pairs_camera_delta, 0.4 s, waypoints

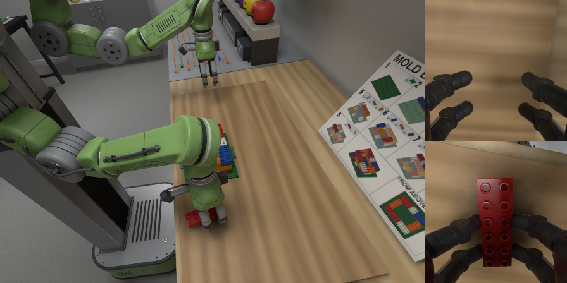R -8 173 544, 9 69 72, -35 -65 67, 25, tips 18 -20 145, 18 21 145, -18 21 146, -18 -20 145. L -15 -243 840, 9 69 72, -16 -70 69, 49, tips 19 33 146, 18 -33 147, -18 -33 147, -18 33 146. Base. Camera 1356, -9 -69 -72

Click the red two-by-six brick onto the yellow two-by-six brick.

R: position x=-12 y=-80 z=-7 rotation rx=+2.0 ry=+16.3 rz=+17.0 grip=-15 thumb thumb_x=+0 thumb_y=+31 thumb_z=-16 index index_x=+0 index_y=-44 index_z=-28 middle middle_x=+0 middle_y=-45 middle_z=-28 ring ring_x=+0 ring_y=+44 ring_z=-27 | L: position x=+0 y=+0 z=+0 grip=+1 thumb thumb_x=+0 thumb_y=-1 thumb_z=-1 index index_x=+0 index_y=+0 index_z=+0 middle middle_x=+0 middle_y=+0 middle_z=-1 ring ring_x=+0 ring_y=+1 ring_z=-1 | base forward=+0 left=+0 turn_left=+0.0
